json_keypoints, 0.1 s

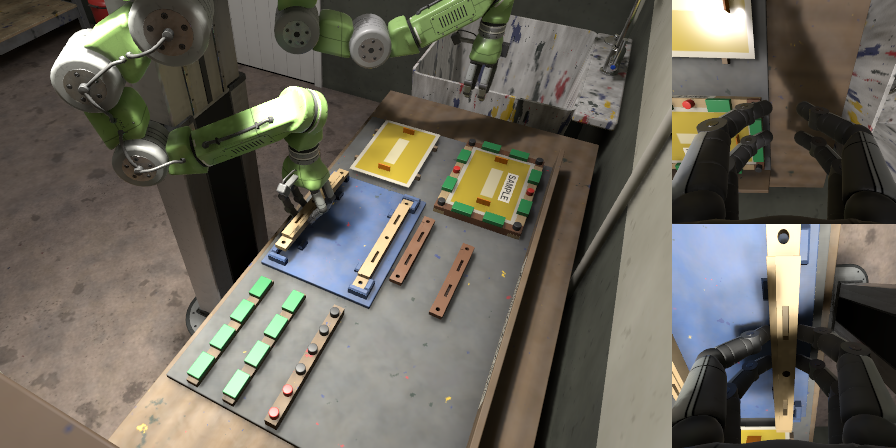R 239 -99 73, 1 0 -100, -100 1 -1, 20, tips 19 -18 146, 18 18 146, -18 17 146, -18 -19 146. L 455 413 153, 0 0 -100, 0 100 0, 24, tips 18 20 146, 18 -20 147, -18 -20 147, -18 20 147. Base. Camera 628 -740 813, -31 62 -72, 89 45 0
{"right": {"points": [237.8, -99.0, 192.5, 258.6, -99.5, 72.7, 218.7, -99.3, 72.4], "thumb": [18.6, -17.9, 145.8], "index": [18.4, 18.1, 145.6], "middle": [-18.4, 17.1, 146.2], "ring": [-18.4, -18.7, 146.1]}, "left": {"points": [454.8, 412.3, 273.0, 455.1, 434.7, 153.0, 455.0, 390.7, 152.9], "thumb": [18.4, 19.9, 146.5], "index": [18.4, -20.0, 146.8], "middle": [-18.4, -20.0, 146.8], "ring": [-18.4, 20.1, 146.9]}, "base": [0.0, 0.0, 0.000]}

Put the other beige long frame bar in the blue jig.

{"right": {"points": [236.0, -97.7, 190.3, 248.5, -97.8, 70.3, 223.6, -97.6, 70.3], "thumb": [18.6, 0.8, 137.6], "index": [18.4, -9.2, 132.8], "middle": [-18.4, -10.8, 132.1], "ring": [-18.4, 10.6, 132.5]}, "left": {"points": [454.8, 412.5, 272.5, 455.1, 434.8, 152.5, 454.9, 390.7, 152.4], "thumb": [18.4, 19.9, 147.2], "index": [18.4, -20.3, 147.0], "middle": [-18.4, -20.3, 147.0], "ring": [-18.4, 20.0, 147.0]}, "base": [0.1, 0.0, 0.000]}
